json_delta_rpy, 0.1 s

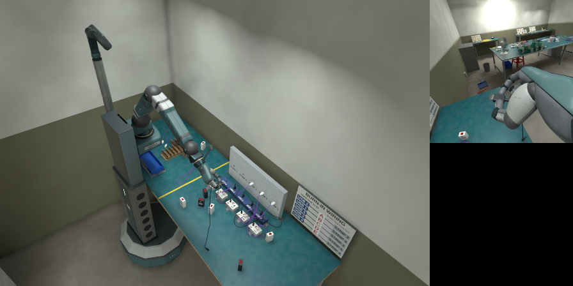R 106 -714 479, 53 -50 -68, -69 -73 0, 4, tips 17 33 106, 20 58 109, 6 46 62. Base. Camera -580 -1473 1617, 49 58 -65, 77 -64 1

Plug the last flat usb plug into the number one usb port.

{"arm": {"position": {"x": 16.6, "y": 8.4, "z": -7.7}, "rotation": {"roll": 0.0, "pitch": 2.1, "yaw": 2.9}, "grip": 0.00}}
